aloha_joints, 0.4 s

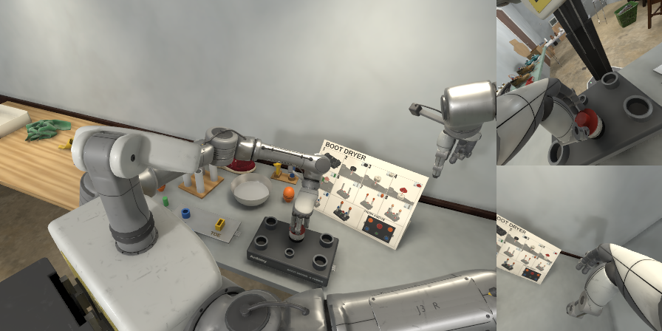R joints 94 68 -65 77 -100 79 -145, 721 -292 519, 0 0 -100, 100 -8 0, 69, tips 12 8 134, 26 93 135, 7 94 135, -11 43 71. L joints 78 24 -80 62 121 -89 -109, 623 39 130, 0 1 -100, 93 37 0, 34, tips 14 -25 134, 25 -76 135, 6 -76 135, -11 -43 71. Torso joints 766. Base. Camera -64 -377 993, 58 55 -60, 69 -73 -1
[1.369, 0.412, -1.401, 1.082, 2.117, -1.553, -1.898, 0.33, 0.014, -0.025, 0.134, 0.025, -0.076, 0.135, 0.006, -0.076, 0.135, -0.011, -0.043, 0.071, 1.640, 1.195, -1.127, 1.350, -1.738, 1.385, -2.528, 0.67, 0.012, 0.008, 0.134, 0.026, 0.093, 0.135, 0.007, 0.094, 0.135, -0.011, 0.043, 0.071, 0.766, 0.000, 0.000, 0.000]

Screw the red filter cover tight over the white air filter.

[1.362, 0.694, -1.512, 1.507, 2.110, -0.873, -1.081, 0.20, 0.015, -0.034, 0.134, 0.025, -0.068, 0.135, 0.006, -0.067, 0.135, -0.011, -0.044, 0.071, 1.644, 1.195, -1.125, 1.342, -1.735, 1.389, -2.535, 0.67, 0.012, 0.008, 0.134, 0.026, 0.094, 0.135, 0.007, 0.093, 0.135, -0.011, 0.043, 0.071, 0.763, 0.000, 0.000, 0.000]
